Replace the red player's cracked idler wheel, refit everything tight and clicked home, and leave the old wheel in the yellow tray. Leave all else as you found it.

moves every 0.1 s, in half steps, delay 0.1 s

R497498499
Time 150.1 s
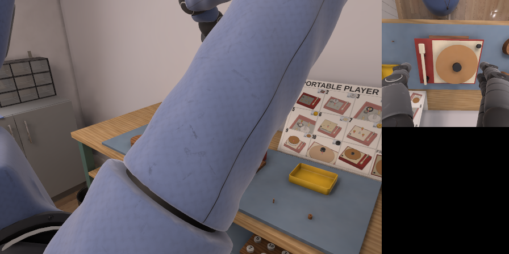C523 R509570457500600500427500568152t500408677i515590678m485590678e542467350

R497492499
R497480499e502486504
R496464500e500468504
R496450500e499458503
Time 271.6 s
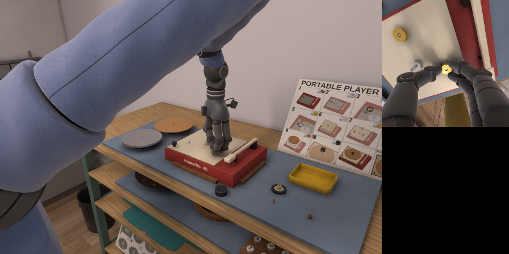C523 R513604457500600500550500413013t500481676i515516678m485516678e532467360

R497500498500402500500e482478509
R497500498500402500500
R498498496500402500500
R498500496502406501500e484482506
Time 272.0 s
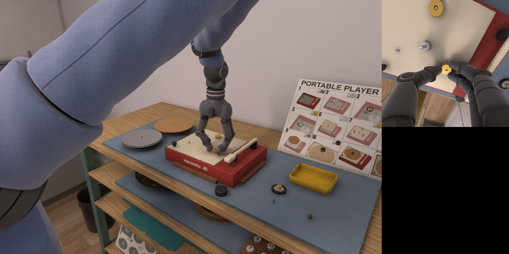C523 R512604457500600500595500469013t500481676i515516678m485516677e528461362

R497500498500440500500
R498498499501476498500
hold
hold
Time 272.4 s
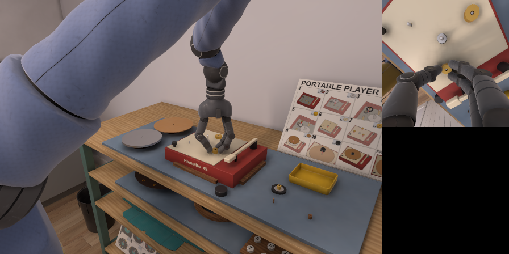C523 R512604457500600500599500515013t500481676i515516678m485516677e525458363

R497498501500500500500
hold
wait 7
R498498499500502500500t500504498i500498499m500497499e511512498
R498498499500512500500t500499500i500499500m500499500e525530495
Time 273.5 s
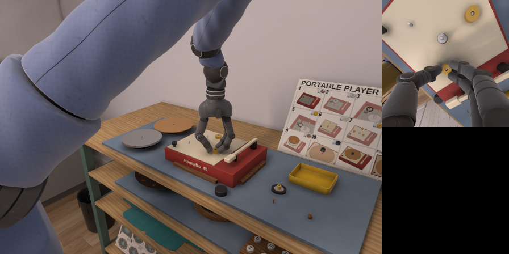C523 R512604457500600500599500515013t500481676i515516678m485516677e525458363

R497498501498544499500t500498500i500502500m500501500e545554487
R497496501498578499500t500497500i500503500m500503500
R497496501500594500500t500497500i500505500m500504500
R497496501500598500500
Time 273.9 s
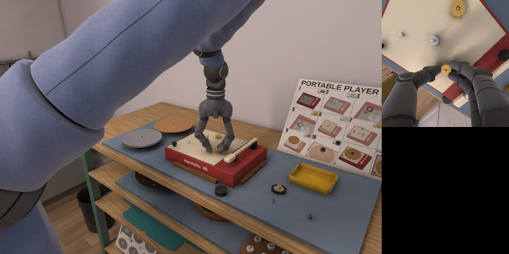C523 R513604457500600500599500484017t500478677i515518678m485518678e531466360

R497498501498598499500i500502500m500502500
R499498502498596499500i500502500m500501500e516524501
R499498502500596500500m500501500
R499498502500596500500e517524497
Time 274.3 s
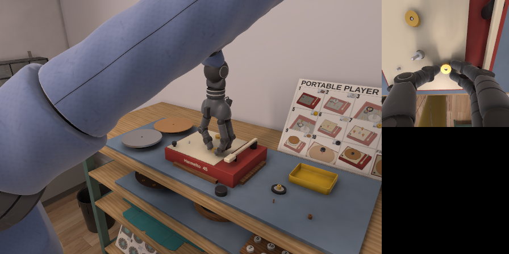C523 R513604457500600500563500422022t500477677i515521678m485521678e536471359

R498498499498596499500m500501500
R497496501498596499500
R497498501500598500500e515524496
R500498500500598500500
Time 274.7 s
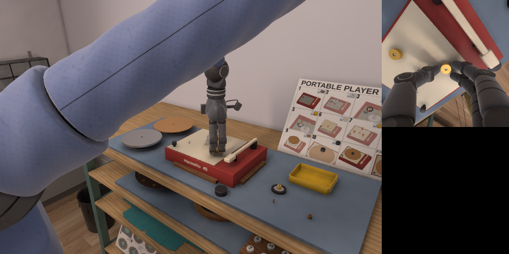C523 R513604457500600500496500400023t500477677i515522678m485522678e539476358

R500496500498596499500
R498498499498596499500e513522499
R498498499500596500500
R498496499500598500500e513522495
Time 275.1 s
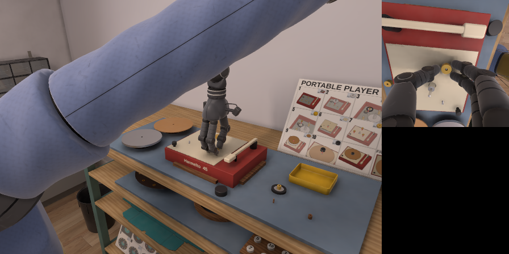C523 R513604457500600500430500428023t500477677i515522678m485522678e541480358

R499498497500596500500
R497498498498596499500e511522498
R497498498498596499500
R496496499500598500500e509518497
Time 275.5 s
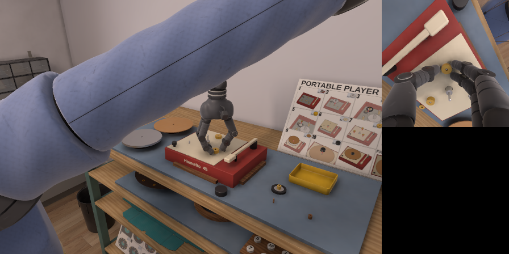C523 R513604457500600500400500493023t500477677i515522678m485522678e544485357

R497498498500598500500
R497498498499596502500
R497498498499596502500e509522501
R497496498498596499500
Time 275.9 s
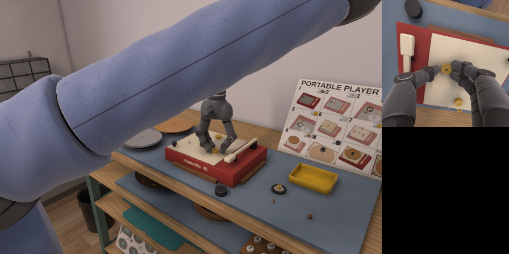C523 R513604456500600500421500561023t500477677i515522678m485522678e546489356

R494498498498596499500e507516500
R494498501500598500500
R497498501500598500500e508518498
R496498499500596500500
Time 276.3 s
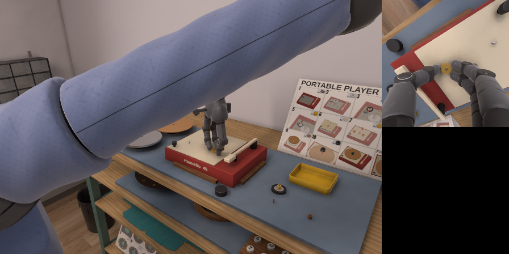C523 R513604456500600500481500598023t500477677i515522678m485522678e547492356

R496496499500596500500
R496498499498588499500e506516502
R497496501498552499500
R494496501500518500500
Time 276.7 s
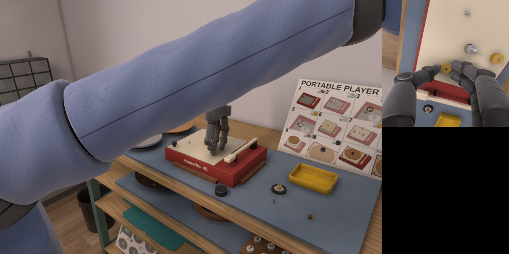C523 R513604456500600500549500587023t500477677i515522678m485522678e549495356

hold
R498498499
hold
Rt500501500i500499500
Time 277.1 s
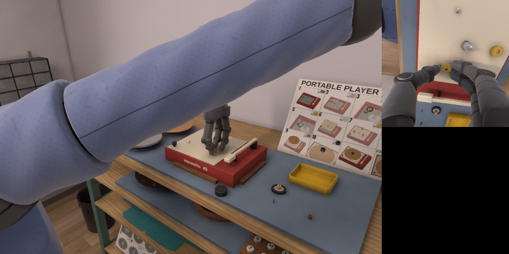C523 R513604456500600500556500583023t500477677i515522678m485522678e549495356

Rt500505500i500495500m500495500
R496498499500498500500e494488501
R496500499500496500500t500504500i500495500e492480502
R497498501500494500500t500501499i500500499m500500499e492480502
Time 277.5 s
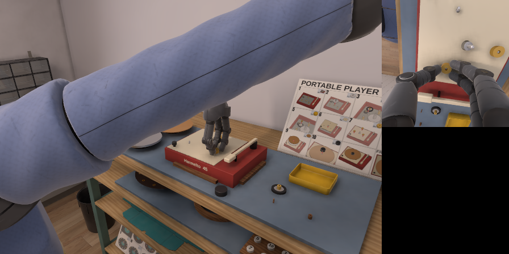C523 R513604456500600500555500584017t500480677i515519678m485518678e548494356

R497500501500486500500t500504498i500497499m500499499e496488499
R498498499501476498500t500508497i500495498m500496498
R498498499501452498500i500495498
R500498500500424500500t500508497i500494498m500495499e496492499
